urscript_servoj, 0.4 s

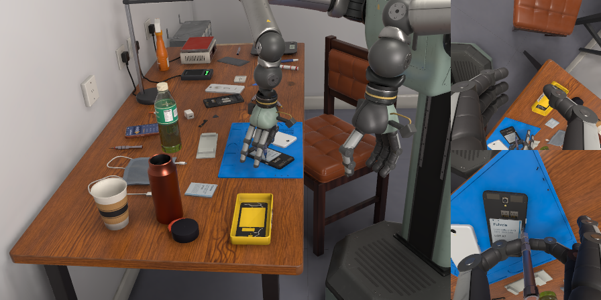R joints 107 26 -116 111 -71 4 143, 482 -134 58, 5 -8 -100, 87 50 0, 5, tips 0 -13 129, 23 81 144, 0 10 131, -23 81 144. L joints 139 55 -126 125 -76 15 -26, 472 292 216, 18 0 -98, 98 -2 18, 52, tips 0 36 145, 23 -34 146, 0 -34 146, -23 -34 146. Torso joints 629. Base. Camera 1056 971 770, -33 -80 -49, -90 42 -8
servoj([1.8602, 0.4500, -2.0307, 1.9449, -1.2439, 0.0654, 2.4999]) # right
rq_move(245) # right
set_thumb([0.000, -0.013, 0.129]) # right
set_index([0.023, 0.081, 0.144]) # right
set_middle([0.000, 0.010, 0.131]) # right
set_ring([-0.023, 0.081, 0.144]) # right
servoj([2.4282, 0.9636, -2.2014, 2.1862, -1.3188, 0.2620, -0.4489]) # left
rq_move(149) # left
set_thumb([0.000, 0.036, 0.145]) # left
set_index([0.023, -0.034, 0.146]) # left
set_middle([0.000, -0.034, 0.146]) # left
set_ring([-0.023, -0.034, 0.146]) # left
set_torso([0.629])
set_base([0.000, 0.000, 0.0000])

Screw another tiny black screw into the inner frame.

servoj([1.8294, 0.4437, -1.9994, 1.8956, -1.2914, 0.1012, 2.9250]) # right
rq_move(255) # right
set_thumb([0.000, 0.009, 0.111]) # right
set_index([0.023, 0.082, 0.144]) # right
set_middle([0.000, -0.023, 0.099]) # right
set_ring([-0.023, 0.082, 0.144]) # right
servoj([2.4293, 0.9634, -2.2008, 2.1857, -1.3197, 0.2636, -0.4492]) # left
set_middle([0.000, -0.034, 0.147]) # left
set_ring([-0.023, -0.034, 0.147]) # left
set_base([0.000, 0.000, 0.0001])
